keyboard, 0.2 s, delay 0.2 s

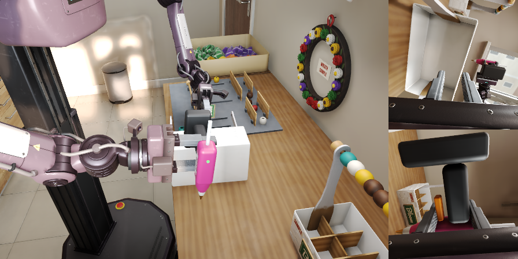R 10 365 437, 97 15 17, 15 -99 1, 50. L 17 513 794, 8 19 -98, 18 -97 -18, 30. Base. Camera 656, -3 57 82, 100 5 0

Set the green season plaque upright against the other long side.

R> d8 r4 w37 x2 L> d6 f9 w51 i12 q8 j11 z35
